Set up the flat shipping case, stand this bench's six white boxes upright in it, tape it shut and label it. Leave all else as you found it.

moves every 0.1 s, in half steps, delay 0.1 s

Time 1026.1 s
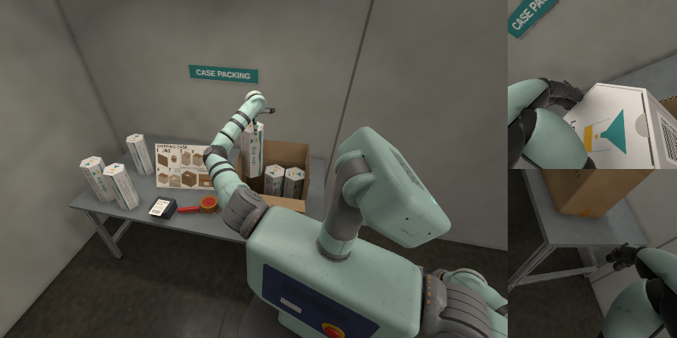C540 R637712345500600499466500594081t513469589i518610590m504611591e657646255 L498650503502600502532502405081t513516600i518405600m503405603e463634423

L501588508
L502592510
L502592510
L501592508
L501592508
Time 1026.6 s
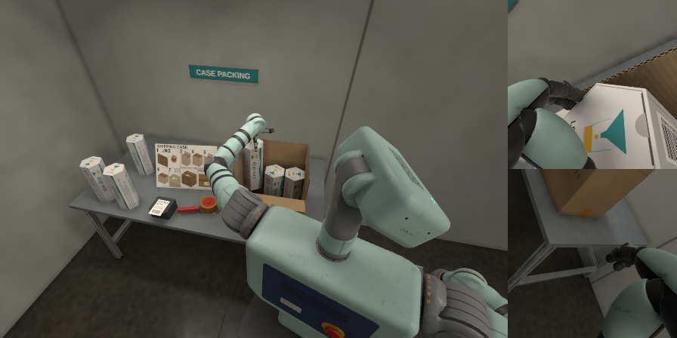C540 R637712345500600499466501594081t513469589i518610590m504611591e657646255 L498677506502600502532501405081t513516600i518405600m503405603e464645421

L501590508
L501588508
L501582504
L500578500
L498572498
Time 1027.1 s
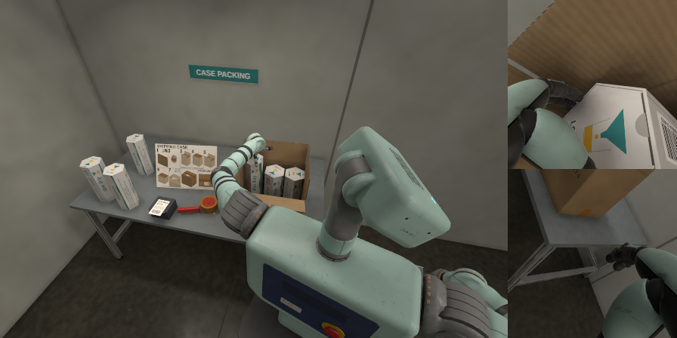C540 R637712345500600499466501594081t513469589i518610590m504611591e657646255 L499703509502600502532501405081t513516600i518405600m503405603e470655419

L497564496
L500546498
L500528498
L500510498t496481504
hold
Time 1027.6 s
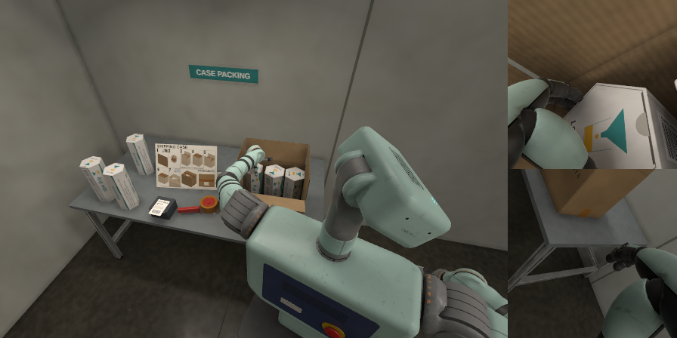C540 R637712345500600499466501594081t513469589i518610590m504611591e657646255 L498715509502600502532502405081t514516600i518405600m503406603e474659419

hold
R512462522507506497500 L499498496t499490503i500508503m500510502
R527426548515514495500 Lt501500500i500499500m499500500
R531414555519516492500 L498498498t501500499i500499499m500499499
R529414556519514492500 Lt500501499i500499499m500499499
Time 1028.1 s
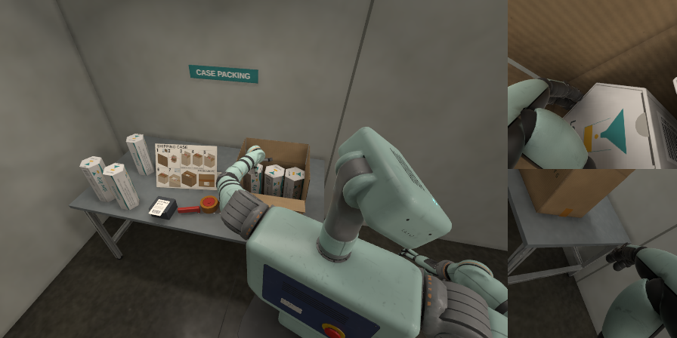C540 R642699354504600508474493596081t513469589i518610590m504611591e660643257 L498716509502600502532502405081t514518599i518402599m503403603e474659419

R531414555519514492500 Lt499501499i500499499m500499499
R530416553519516492500 L500488498t500502499i500498498m500498498
R530416553519516494500e511506528 L501452496t500508494i500490493m500493494e480480504
R530416553519516494500 L502412491t497513489i500488491m500488489
R530414553519516492500 L504394487t499509491i500491493m500488489
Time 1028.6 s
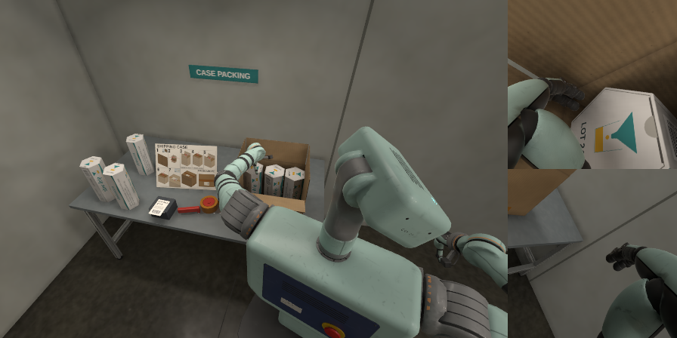C540 R651677370512596524487478597081t513469589i518610590m504611591e663642265 L499706508502600503532502405081t514526594i518394593m503396597e470655419

R528414554521514492500 L506392487t499504495i500496497m500492493
R529416556521514492500 L506394487t500501499m500497498
R530422551517514493500 L506394487
R516452530511510496500 L506392487
R503482507 L506392487
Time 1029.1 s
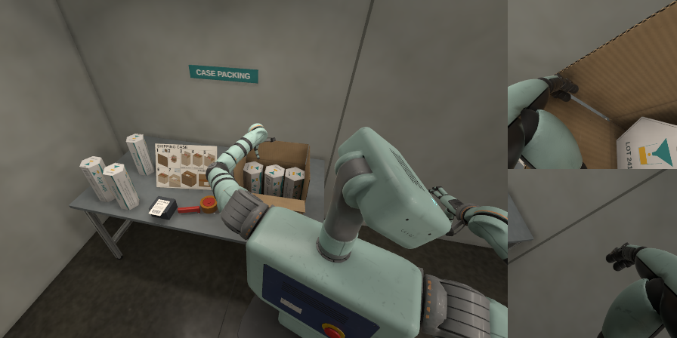C540 R659657384521591536497464593081t513469589i518610590m504611591e667642276 L501677505502600503532502405081t512531589i518390590m503389590e465646421

L501404486498502500500
L490418490
R499498496 L471452499498504502500
L449490511498508502500
L431522521498510502500
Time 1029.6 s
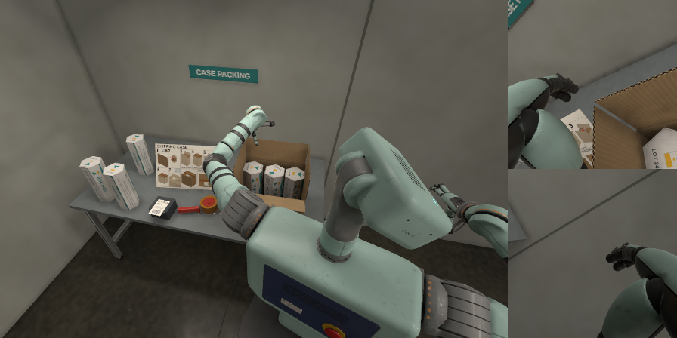C540 R659656384522591537498463593081t513469589i518610590m504611591e667642276 L495662505501600502528501404081t512531589i518390590m503389590e462639421

L423540524498510502500
L450528515
hold
L499496496
hold
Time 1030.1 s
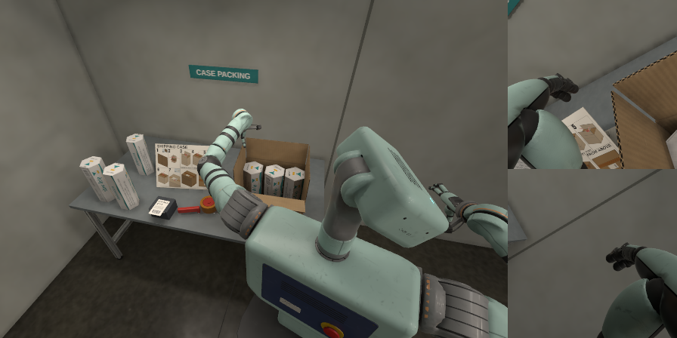C540 R659656384522591536497463593081t513469589i518610590m504611591e667642276 L485668509500600501524501403081t512531589i518390590m503389590e458640420

hold
hold
hold
L500498498
hold
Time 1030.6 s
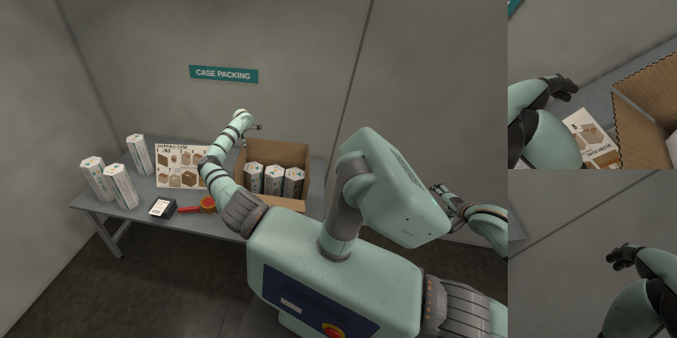C540 R659656384522591537497463593081t513469589i518610590m504611591e667642276 L485668508500600501524501403081t512531589i518390590m503389590e458640420

hold
hold
B501502501
L500496498 B503508506
B505516512
B507524519
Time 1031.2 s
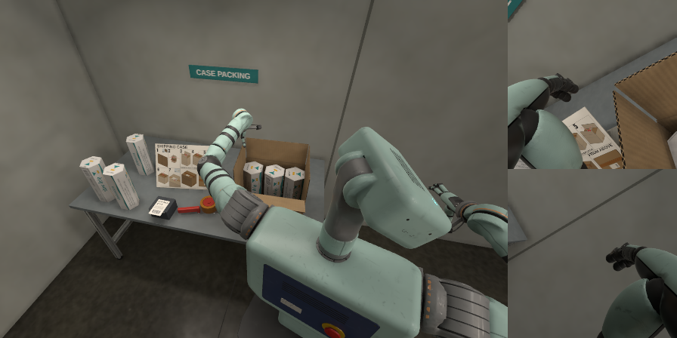C540 R658657386521590537496463593081t513469589i518610590m504611591e665642282 L482667509499600501526502403081t512531589i518390590m503389590e454640421

B510532525
B512540530
B514547535
B516553539
B517557543
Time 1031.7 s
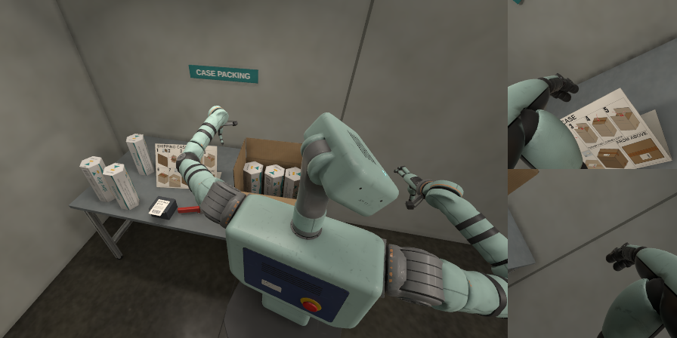C540 R633657416517591539486463592081t513469589i518610590m504611591e652642315 L445668518499600501536501407081t512531589i518390590m503389590e425640427

B517561546
B518564548
B519565549
B519566549
B518565549
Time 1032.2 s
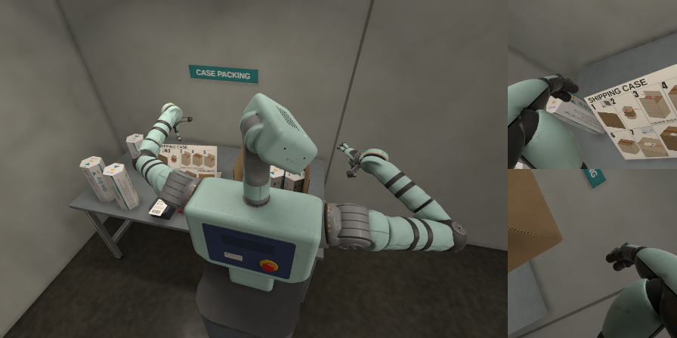C540 R588657456509591541470463588081t513469589i518610590m504611591e624642360 L384668522499600501552501415081t512531589i518390590m503389590e381640429

B518563548
B517559545
B516555541
B515551538
B513544533
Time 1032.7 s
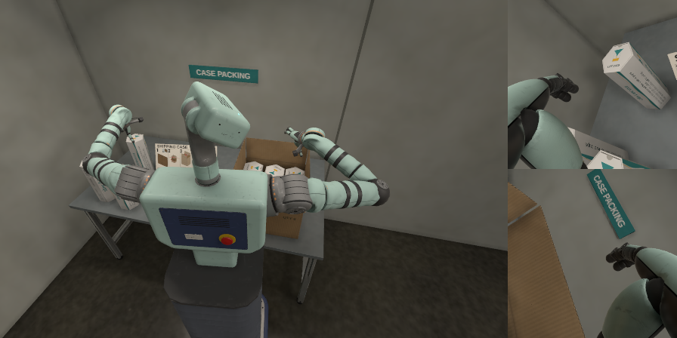C540 R538656486503591542455463581081t513469589i518610590m504611591e592642396 L326668516500600501566501425081t512531589i518390590m503389590e340640424

B511537528
B509529522
B507521516
B504513510
hold
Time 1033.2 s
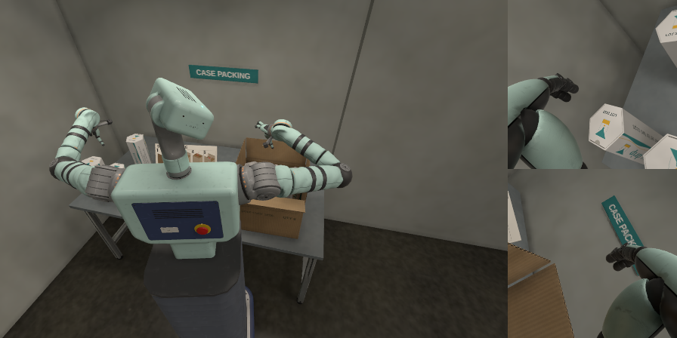C540 R511656498499591542448463577081t513469589i518610590m504611591e576642411 L297668509500600501573501431081t512531589i518390590m503389590e323640419

hold
hold
hold
hold
hold
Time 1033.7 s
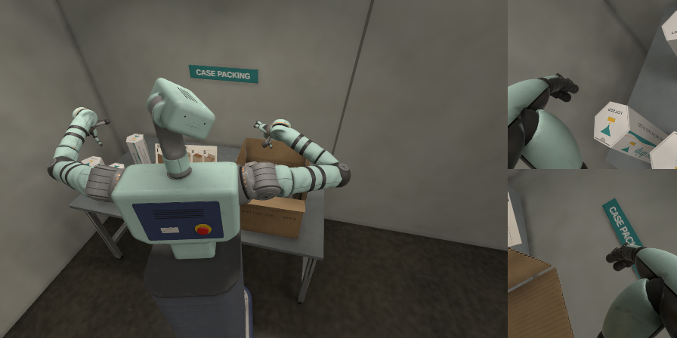C540 R511656498498590543448463577081t513469589i518610590m504611591e575642412 L298667508499600501573501432081t512531589i518390590m503389590e323640420

hold
hold
hold
hold
L508530501
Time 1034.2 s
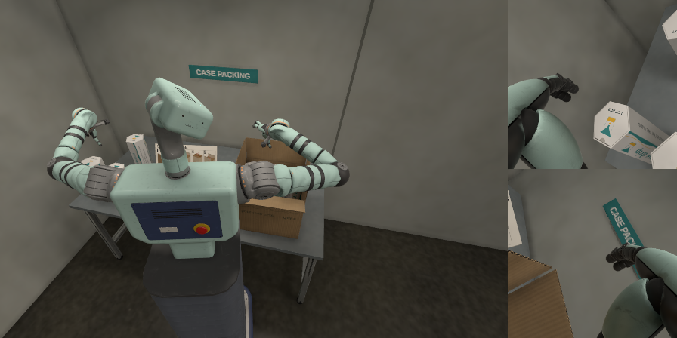C540 R510656498498591542448463577081t513469589i518610590m504611591e575642412 L297668508499600501573501432081t512531589i518390590m503389590e323640419

L511566504
L511580504
L509580502
L506578501
L504578499500502500500
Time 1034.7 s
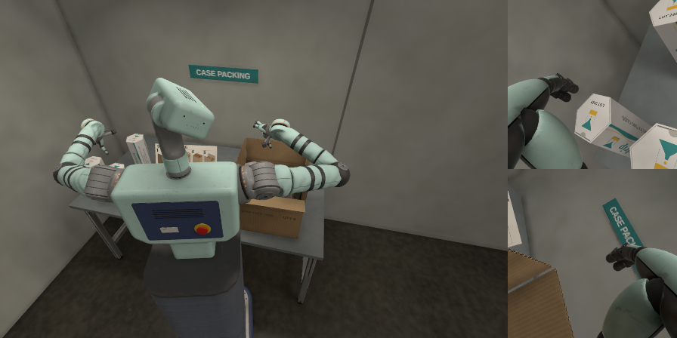C540 R511657498498591542448463577081t513469589i518610590m504611591e575642412 L299687510499600500573501432081t512531589i518390590m503389590e326649419

L504576499
L504572497
L502542498
L500512498
hold
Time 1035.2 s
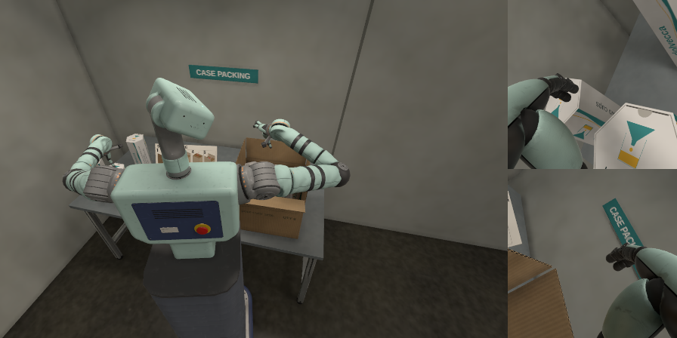C540 R511657498498591542448463577081t513469589i518610590m504611591e575642412 L300704510499600500572501431081t512531589i518390590m503389590e329655420

hold
hold
hold
L500528498
L498558500
L500560498
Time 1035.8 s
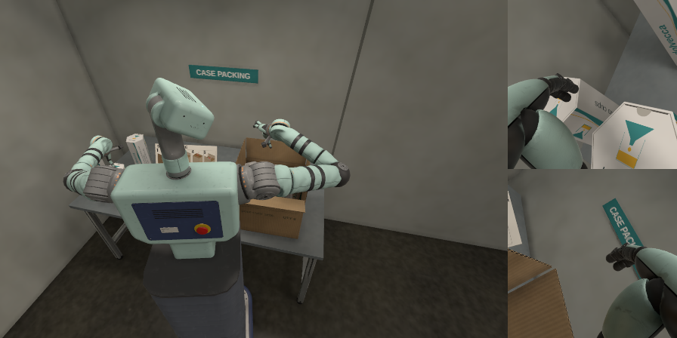C540 R511656498498591542448463577081t513469589i518610590m504611591e575642412 L300709510500600500572501431081t512531589i518390590m503389590e331657421

L505548495
L503526493
hold
hold
L502496498
